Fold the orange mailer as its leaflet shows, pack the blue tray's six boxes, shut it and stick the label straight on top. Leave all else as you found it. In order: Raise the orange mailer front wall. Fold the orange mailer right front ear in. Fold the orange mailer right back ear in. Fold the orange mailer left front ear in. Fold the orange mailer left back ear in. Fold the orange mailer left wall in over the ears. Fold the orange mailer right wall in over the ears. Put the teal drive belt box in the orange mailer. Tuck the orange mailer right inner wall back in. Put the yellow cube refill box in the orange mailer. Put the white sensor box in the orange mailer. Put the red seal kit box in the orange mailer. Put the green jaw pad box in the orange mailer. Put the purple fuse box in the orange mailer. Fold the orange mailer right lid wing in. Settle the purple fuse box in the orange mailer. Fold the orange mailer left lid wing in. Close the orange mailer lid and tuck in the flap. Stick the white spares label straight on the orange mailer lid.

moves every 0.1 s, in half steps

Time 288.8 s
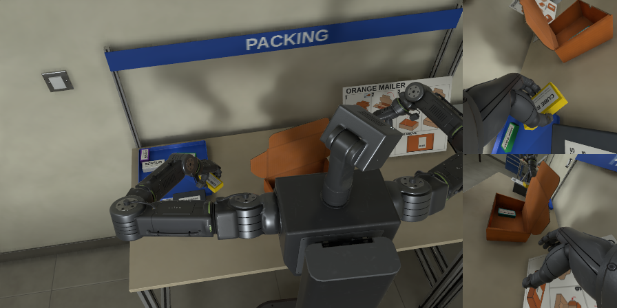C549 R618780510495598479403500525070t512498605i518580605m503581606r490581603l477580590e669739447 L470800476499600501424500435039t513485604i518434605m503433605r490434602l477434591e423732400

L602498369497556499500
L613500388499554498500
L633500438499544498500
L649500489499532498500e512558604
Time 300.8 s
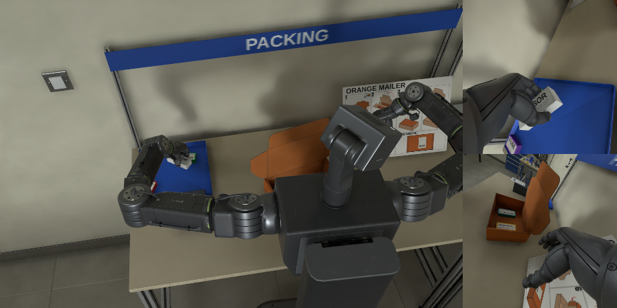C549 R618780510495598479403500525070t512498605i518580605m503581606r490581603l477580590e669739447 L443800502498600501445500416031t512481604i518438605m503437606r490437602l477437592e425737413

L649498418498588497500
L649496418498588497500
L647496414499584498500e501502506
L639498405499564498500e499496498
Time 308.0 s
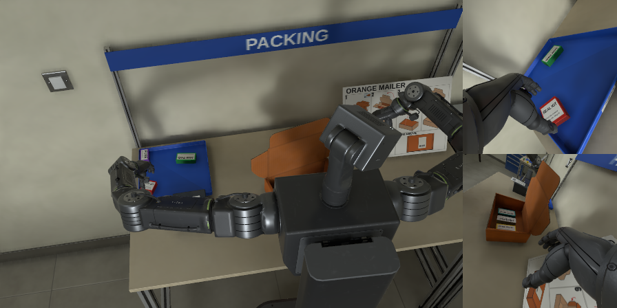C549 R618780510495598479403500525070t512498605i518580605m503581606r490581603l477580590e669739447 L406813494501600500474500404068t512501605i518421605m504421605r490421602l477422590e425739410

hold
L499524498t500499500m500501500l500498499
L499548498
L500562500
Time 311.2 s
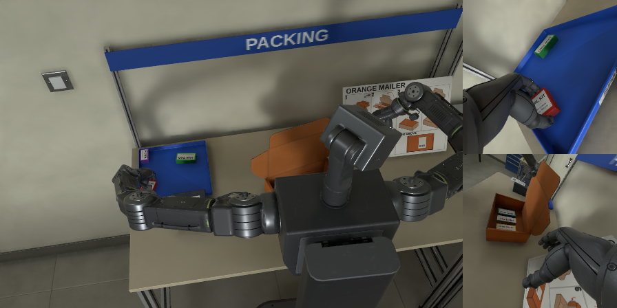C549 R618780510495598479403500525070t512498605i518580605m503581606r490581603l477580590e669739447 L406824494500600500474500404045t513489604i517432605m504431605r490431602l477435592e427745414

L501472497
L501446497
L502430499
L501442497
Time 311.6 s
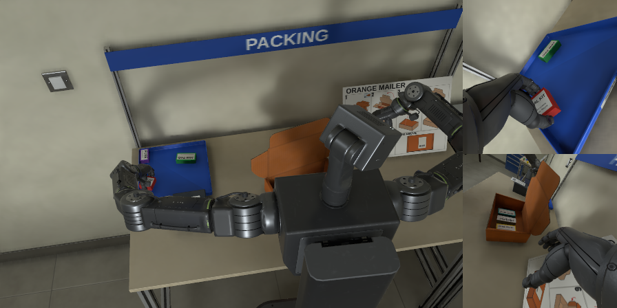C549 R618780510495598479403500525070t512498605i518580605m503581606r490581603l477580590e669739447 L406817494500600500474500404045t513489604i518432605m504431605r490431602l477435592e425741411

hold
hold
L500498500500502500500
hold
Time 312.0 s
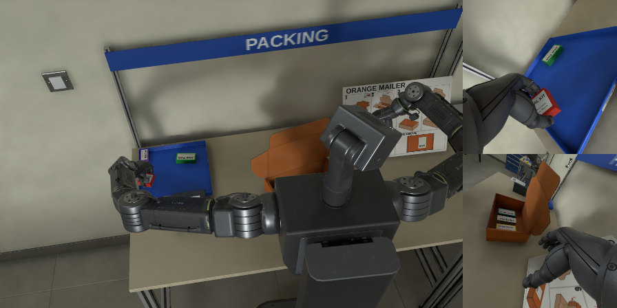C549 R618780510495598479403500525070t512498605i518580605m503581606r490581603l477580590e669739447 L406813494500600500473500404045t513489604i518432605m504431605r490431602l477435592e425739410

hold
L546470480500524500500
L593442462500548500500t499484498r500502500
L629426448500564500500
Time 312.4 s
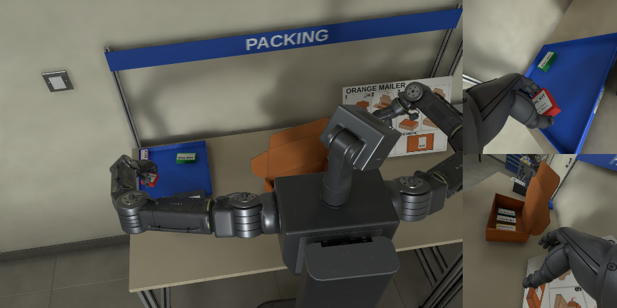C549 R618780511495598479403500525070t512498605i518580605m503581606r490581603l477580590e669739447 L412809491500600500462500408045t513489604i518432605m504431605r490431602l477435592e424737406

L640432442500570500500
L646454440499570498500
L650476440499572498500
L654492438499570498500
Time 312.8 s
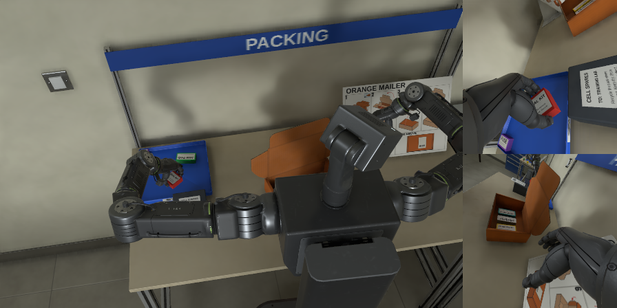C549 R618780510495598479403500525070t512498605i518580605m503581606r490581603l477580590e669739447 L437800481499600500427499431045t512489605i518432605m504431606r489431602l477435592e423731398

L655496437499568498500
L654498435498556497500
L655498437498542497500
L655500437499524498500
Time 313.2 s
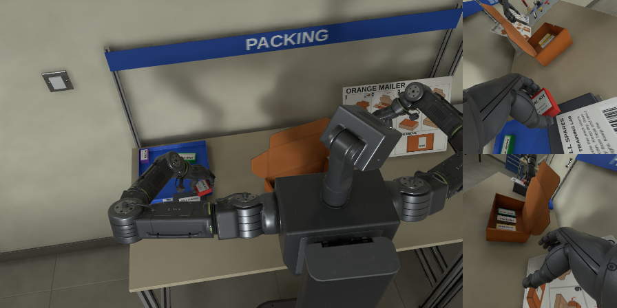C549 R618780510495598479403500525070t512498605i518580605m503581606r490581603l477580590e669739447 L464800471499600500408499461045t512489605i518432605m504431606r489431602l477435592e423731397

L657500440
L661498459
L663498481e511540582
L664498504e523556614
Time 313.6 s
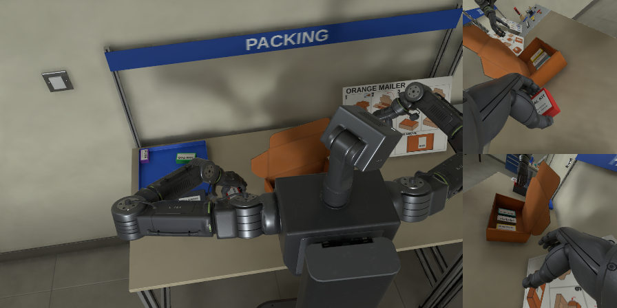C549 R618780510495598479403500525070t512498605i518580605m503581606r490581603l477580590e669739447 L492800463499600500406499465045t512489605i518432605m504431606r489431602l477435592e424735404

L664496520e539562637
L664496527
L664498527501500497500
L661508526t501484498m500504499
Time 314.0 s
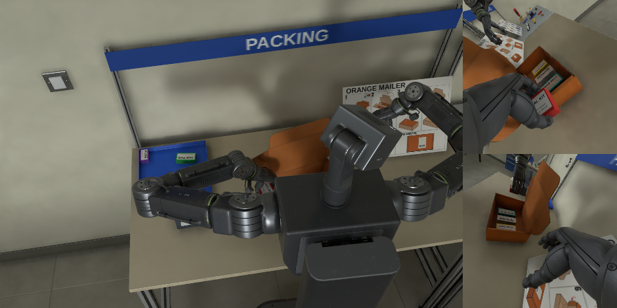C549 R618780511495598479403500525070t512498605i518580605m503581606r490581603l477580590e669739447 L521800468499600499406499465045t512489605i518432605m504431606r489431602l477435592e433747428

L651524525
L612568518
L565606508
L526604501
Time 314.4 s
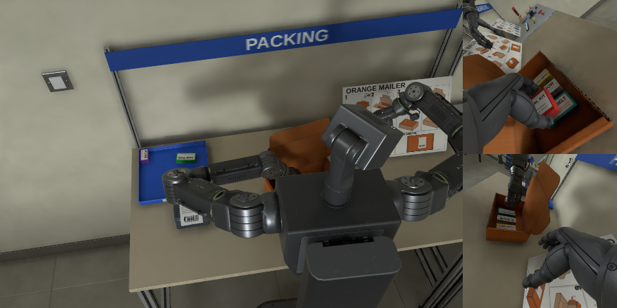C549 R619780511495598479403500525070t512498605i518580605m503581606r490581603l477580590e669739447 L542810472499600499406499465045t512489605i518432605m503431605r489431602l477435592e449760444

L505572497e515530494
L498536497
hold
hold
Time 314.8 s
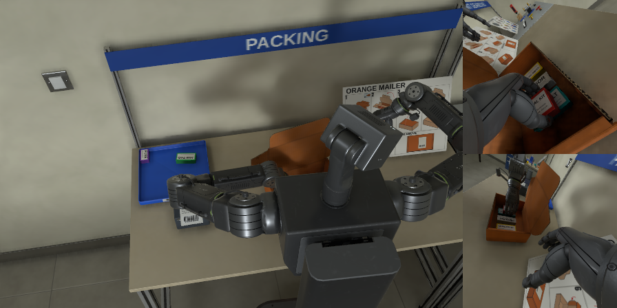C549 R618780510495598479403500525070t512498605i518580605m503581606r490581603l477580590e669739447 L543819471500600500406500465045t512489605i518432605m503431605r489431602l477435592e450764443

hold
hold
hold
hold
L497500499
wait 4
L497498499
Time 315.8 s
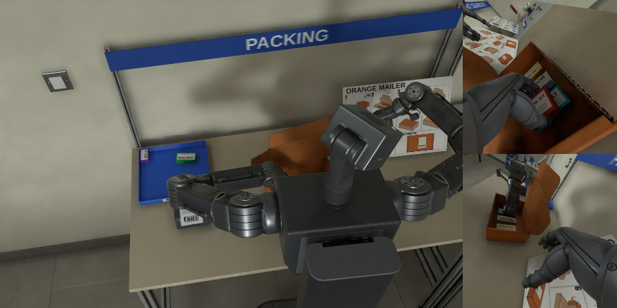C549 R618780511495598479403500525070t512498605i518580605m503581606r490581603l477580590e669739447 L543819472500600500406500465045t512489605i518432605m503431605r489431602l477435592e450764443

Lt501492500i500505500m500502500r500501500
Lt500499500i500500501m500501500r500501500
Lt500501500i500499500m500499500r500499500l500499500
Lt500501500i500498500m500498500r500498500l500498500
hold
L499498498t500501500i500498500m500498500r500498500l500498500
Lt500503500i500497500m500497500r500497500l500496500
Li500498500m500498500
Lt500503500l501496500
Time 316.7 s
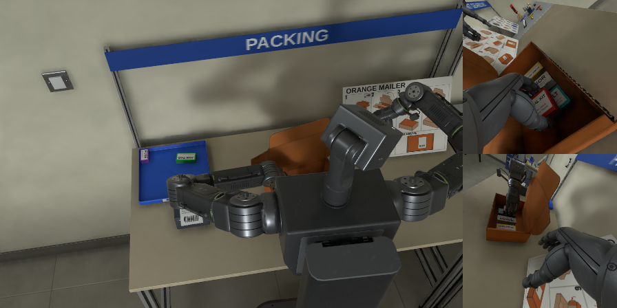C549 R618780511495598479403500525070t512498605i518580605m503581606r490581603l477580590e669739447 L543819472500600500406500465054t512494605i518427606m503427605r489427602l477430592e450764443

hold
L496470498t500501500
L493418495l500499500
L466394490l500498500
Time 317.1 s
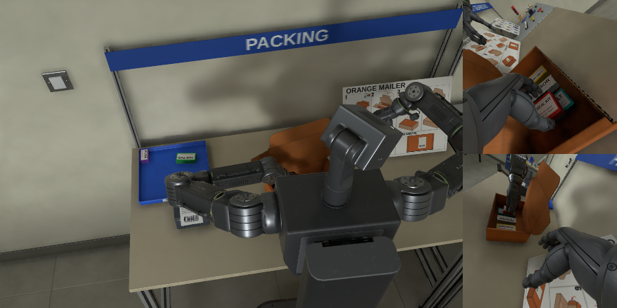C549 R618780511495598479403500525070t512498605i518580605m503581606r490581603l477580590e669739447 L542811472500600500406500465055t512495605i518427606m503427605r489427602l477427592e449762443

L422408478
L382444469l500499500
L358474463t500499500l500499500
L348492462
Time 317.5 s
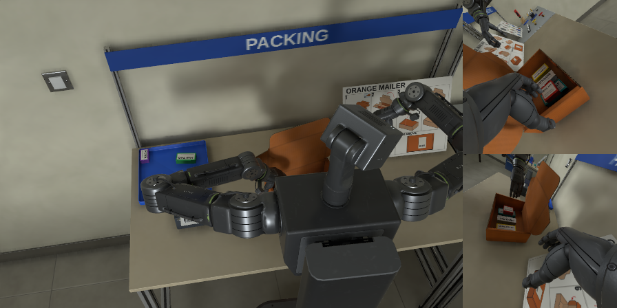C549 R618780510494598479403500525070t512498605i518580605m503581606r490581603l477580590e669739447 L522802467500600501406500465055t512495605i518427606m503427605r489426602l477425592e435750431

L345500461
L347500471
L350500488
L363500527
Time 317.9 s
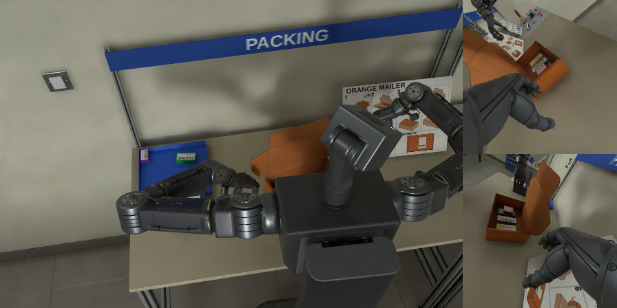C549 R618780510495598479403500525070t512498605i518580605m503581606r490581603l477580590e669739447 L496802463500600500406500465055t512494605i518427606m503427605r489427602l477425592e424738408

L387500576
L406502613500486500500
L416506630500462500500
L413514629501440502500e509514543
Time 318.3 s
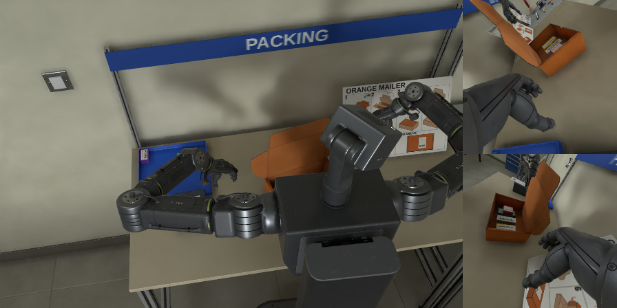C549 R618780511495598479403500525070t512498605i518580605m503581606r490581603l477580590e669739447 L479802482501600499411501454055t512494605i518427606m503427605r489426602l477425592e425737409

L407520622501428502500e510512541
L402524618501424502500e512512544
L398526615501422502500
L399528617502420503500
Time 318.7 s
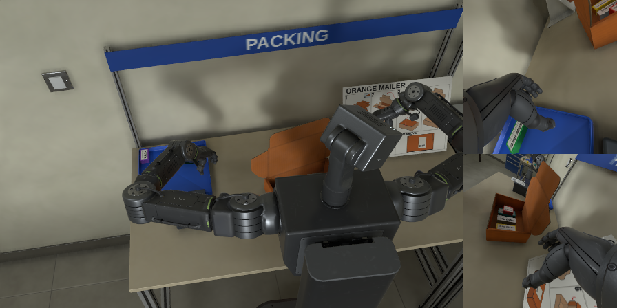C549 R618780510495598480403500525070t512498605i518580605m503581606r490581603l477580590e669739447 L462807503501600499441500419055t512494605i518427606m503427605r489426602l477425592e427740417

L399528617502420503500
L399528617502420503500t500501500
L399526617504422502500
L418520594504436502500
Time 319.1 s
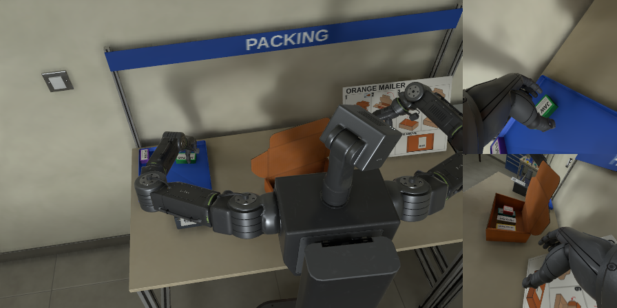C549 R618780511495598479403500525070t512498605i518580605m503581606r490581603l477580590e669739447 L444812524501600499484499401055t512495605i518427606m503427605r489426602l477425592e432744429

L452512556504460502500
L480504521
hold
hold
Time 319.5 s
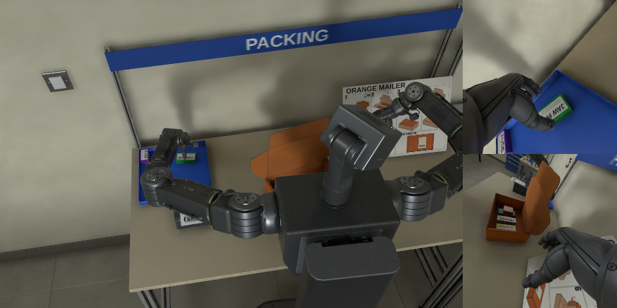C549 R618780510495598479403500525070t512498605i518580605m503581606r490581603l477580590e669739447 L440813529501600500496500400055t512495605i518427606m503427605r489426602l477425592e436746435

hold
L498524497r500502500l500501500
L495548496t500496500i500502500m500502500
L495562496t500499500i500501500r500501500e518520515
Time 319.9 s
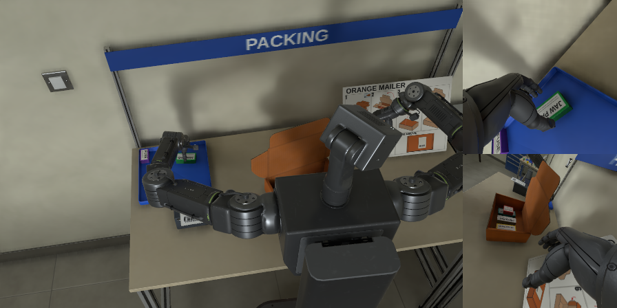C549 R618780511495598479403500525070t512498605i518580605m503581606r490581603l477580590e669739447 L440818529501600500496500400053t512493605i518428606m503428605r489428602l478428593e436748435

L498554497t500498500i500501500m500501500l499499499e517520518
L501534497501498502500t501492500i500504500m500503500e513514514
Lt500499500i500501500m500501500
Lt500502500m500499500
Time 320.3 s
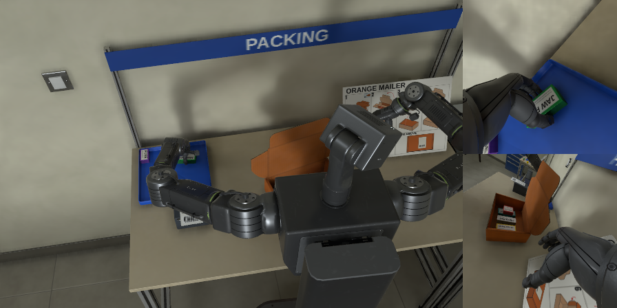C549 R618780511495598479403500525070t512498605i518580605m503581606r490581603l477580590e669739447 L440824529500600500497500400047t513490605i518430606m503430605r489428602l478429593e438750437

Lt500501500i500499500m500501500r500503500l499498499
Li500502500l499500499
Li500502500l500501499
Ll499498499
Lt500499500i500502500m500503500r500503500l499495498
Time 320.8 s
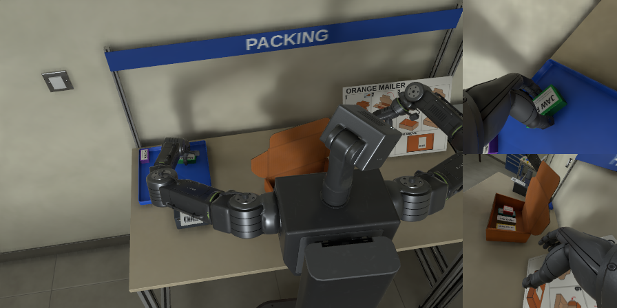C549 R618780511495598479403500525070t512498605i518580605m503581606r490581603l477580590e669739447 L440824529500600500497500400047t513490605i518431606m504431605r489431602l478433594e438750437

Lm500501500l499499498
Lt500493499i500504499m500502499
Lt500500499i500500499m500501500l500499499
Lt500495499i500503500m500503500r500503500l500502499
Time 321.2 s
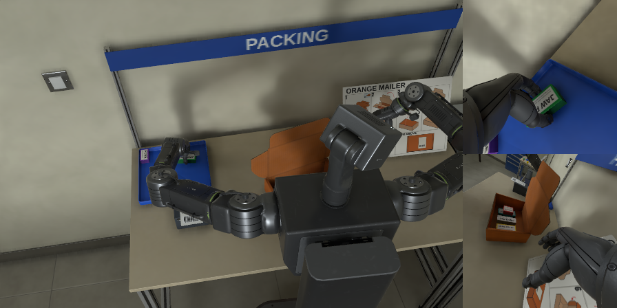C549 R618780510495598479403500525070t512498605i518580605m503581606r490581603l477580590e669739447 L440824529500600500497500400040t513487604i518434605m504433605r490433602l477431592e438750437

Lt500491499i500506500m500504500
Lt501485498i500509499m500505499
Lm500505499r500505500l500505500
Lt501486498i500509499m500506499r500502500l500506500
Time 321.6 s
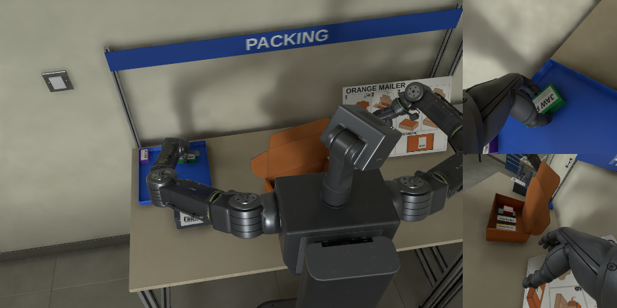C549 R618780510495598479403500525070t512498605i518580605m503581606r490581603l477580590e669739447 L440824529500600500497500400036t513484604i518436605m504436605r489436602l477435592e438750437

Lr500502500
Lr500502499l500501500
Lt500485497m500504499
hold
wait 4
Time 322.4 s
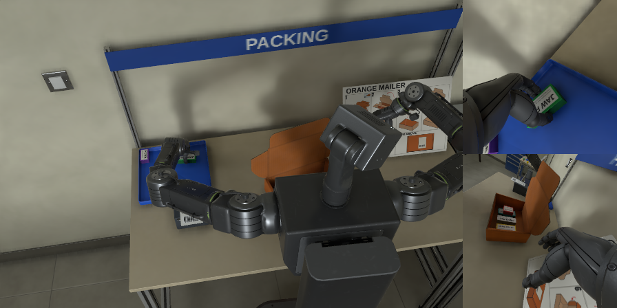C549 R618780510495598479403500525070t512498605i518580605m503581606r490581603l477580590e669739447 L440824529500600500497500400035t514485604i518437605m503437605r489437602l477438592e438750437

L501488497
L501472497
L499446498
L501430497
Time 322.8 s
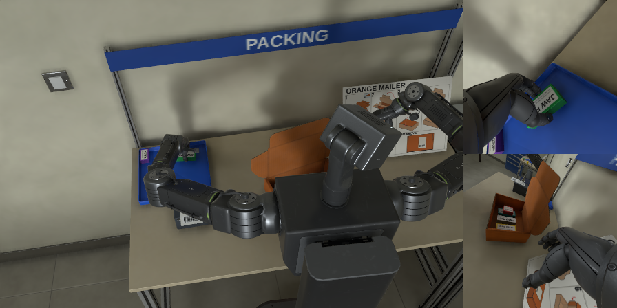C549 R618780511495598479403500525070t512498605i518580605m503581606r490581603l477580590e669739447 L439819529500600500497500400035t514485604i518437605m503437605r489437602l477438592e437749436

L499442498t499485497
hold
hold
hold
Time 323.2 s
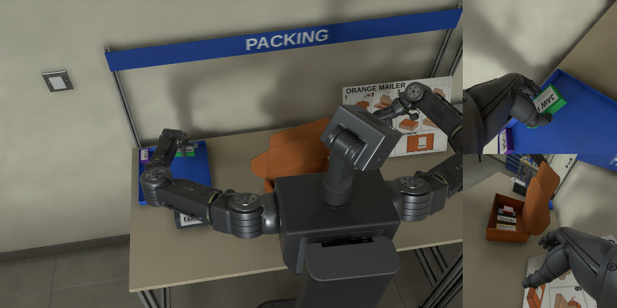C549 R618780510495598479403500525070t512498605i518580605m503581606r490581603l477580590e669739447 L439813529500600500497500400035t513485604i518437605m503437605r489437602l477438592e435746434

hold
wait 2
L502498496
hold
L502498496
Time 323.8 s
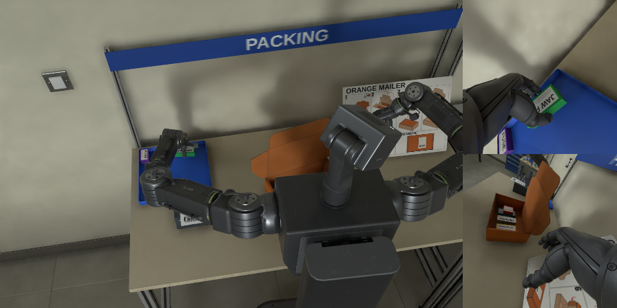C549 R618780511495598479403500525070t512498605i518580605m503581606r490581603l477580590e669739447 L440813529500600500497500400035t513485604i518437605m503437605r489437602l477438592e435746434

hold
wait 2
L524460463500516500500t498485497r501501500
L548428423500530500500
L568418386500540500500
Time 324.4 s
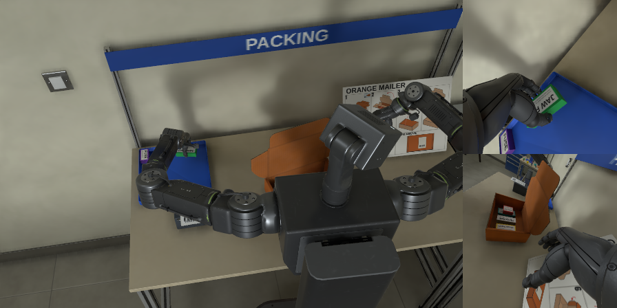C549 R618780511495598479403500525070t512498605i518580605m503581606r490581603l477580590e669739447 L443808524499600500489500401035t512485604i518437605m503437605r490436602l477438592e432743429

L577436370499544498500
L584464363499544498500
L588484361497546499500
L588496358496544498500
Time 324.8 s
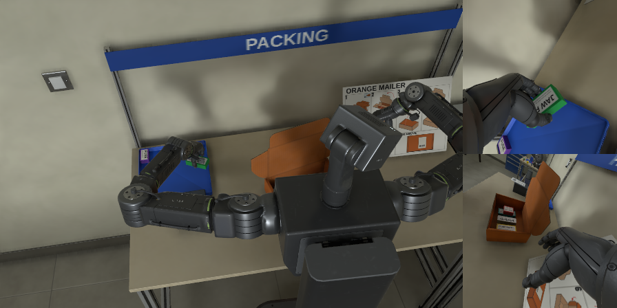C549 R618780510495598479403500525070t512498605i518580605m503581606r490581603l477580590e669739447 L457800500499600501464501407035t512485604i518437605m503437605r490436602l477438592e425736411

L587500356496546498500
L585500353498544497500
L585500353499544498500
L588498358499544498500
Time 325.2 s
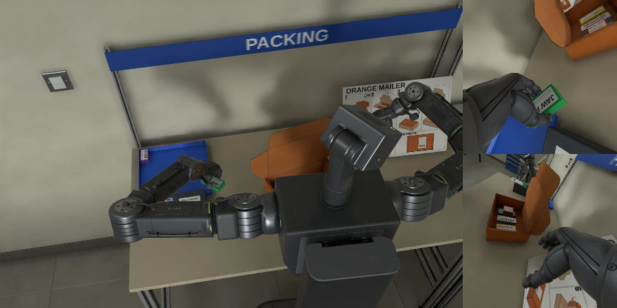C549 R618780510495598479403500525070t512498605i518580605m503581606r490581603l477580590e669739447 L472800475499600501441500420035t512485604i518437605m503437605r490436602l477438592e423731396

L599500375497546499500
L621500422496546498500
L642500477496544498500t500485497r499501500
L657500519497544499500e515572649
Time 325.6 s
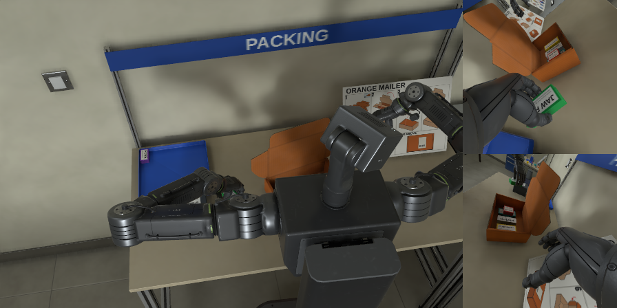C549 R618780510495598480403500525070t512498605i518580605m503581606r490581603l477580590e669739447 L492800460499600500421500439035t512485604i518437605m503437605r490436602l477438592e423732397

L661498538499544498500e537574675
L660498543500542500500e557564680
L660498543502536499500
L659496542502524499500
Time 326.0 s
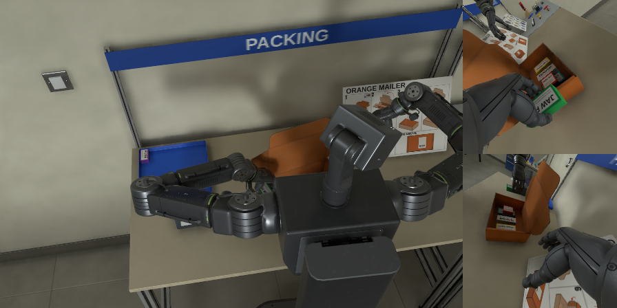C549 R618780511495598479403500525070t512498605i518580605m503581606r490581603l477580590e669739447 L520800468499600500408499460035t512484604i518437605m503437605r489436602l477438592e432745428

L661496542
L660496543
L660498543e637534615
L657506543
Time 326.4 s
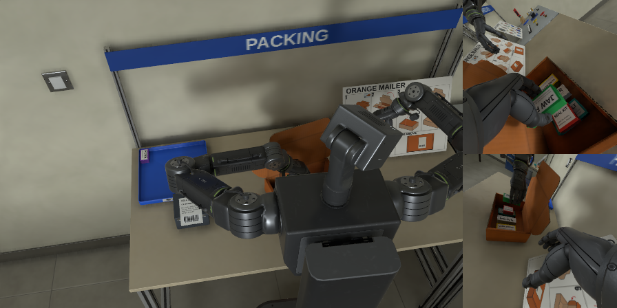C549 R618780511495598479403500525070t512498605i518580605m503581606r490581603l477580590e669739447 L548800475499600499406499465035t512484604i518437605m503437605r489436602l477438592e454753452

L649520541
L612564529
L567602516t501485497r501502500
L526600505
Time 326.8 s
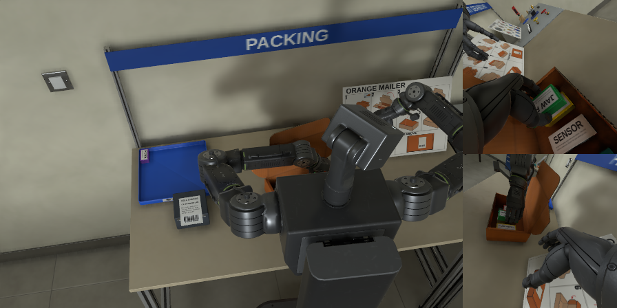C549 R619780511495598479403500525070t512498605i518580605m503581606r490581603l477580590e669739447 L570809481499600499406499465035t512484604i518437605m503437605r489436602l477438592e475760461

L504570500
L497534499
hold
hold
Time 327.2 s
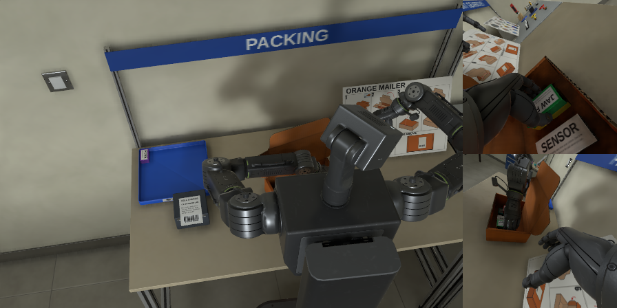C549 R618780510495598479403500525070t512498605i518580605m503581606r490581603l477580590e669739447 L571818482500600500406500465035t513485604i518437605m503437605r490437602l477438592e476765459

hold
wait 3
L496500498
hold
hold
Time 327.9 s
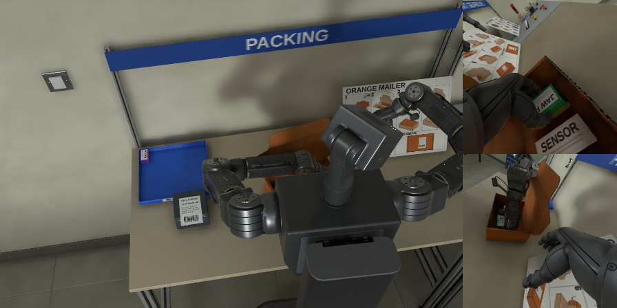C549 R618780511495598479403500525070t512498605i518580605m503581606r490581603l477580590e669739447 L571819482500600500406500465035t513484604i518437605m503437605r490437602l477438592e476765459

hold
hold
L497498499
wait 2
Lt500492499i500504499m500502500r500501500
Lt499500500i500500501m500501500r500500501l500499500
Lt500501500i500499500m500499500r500499500
L498498497t500501500i500499500m500498500r500498500l500498500
Lt500501500i500498500r500498499l500498500
Li500499500
Lt500503500i500497500m500497500r500496500l500496500
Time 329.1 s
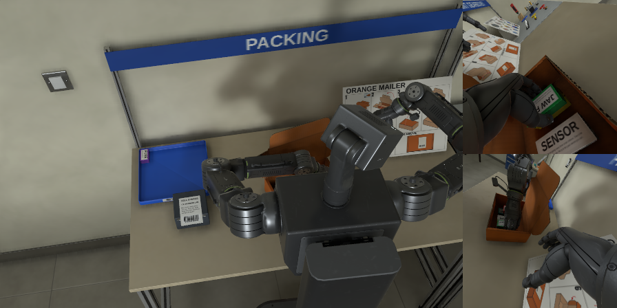C549 R618780511495598479403500525070t512498605i518580605m503581606r490581603l477580590e669739447 L571818482500600500406500465040t513487605i518434606m503434605r490434602l477435592e476765459

L499498498t500503500l500494500
Lr500498500
hold
hold
hold
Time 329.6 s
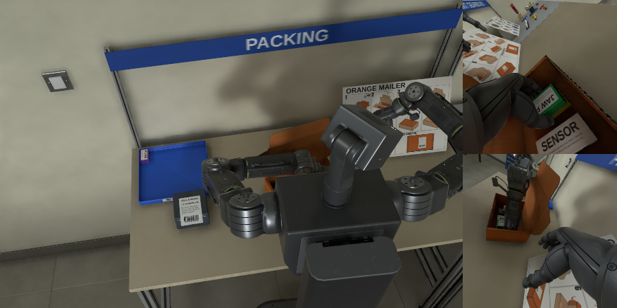C549 R618780511495598479403500525070t512498605i518580605m503581606r490581603l477580590e669739447 L571818482500600500406500465045t513490605i518432606m503432605r490431602l477430592e476765459

L494468497
L487416494
L457392486e450440510
L409412472
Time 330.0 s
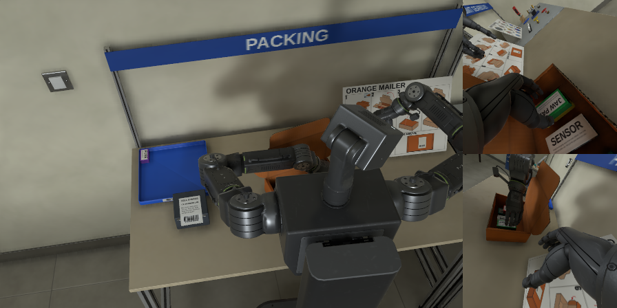C549 R618780511494598479403500525070t512498605i518580605m503581606r490581603l477580590e669739447 L568808481500600501406500465045t513490605i518432606m503432605r490431602l477430592e472760461

L367452459
L343480453
L337494451t500501500i500499500m500499500r500499500l500499500
L337500451
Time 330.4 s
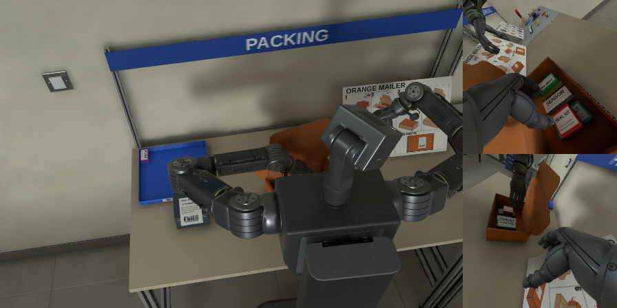C549 R618780510495598479403500525070t512498605i518580605m503581606r490581603l477580590e669739447 L543801474500600501406501465046t513490605i518432606m503431605r490431602l477429592e449753448

L339500450t500502500i500498500m500498500r500498500l500498500
L339500450r500498500
L339500450t500503500i500497500m500497500r500497500l500498500
L337500451l500498500
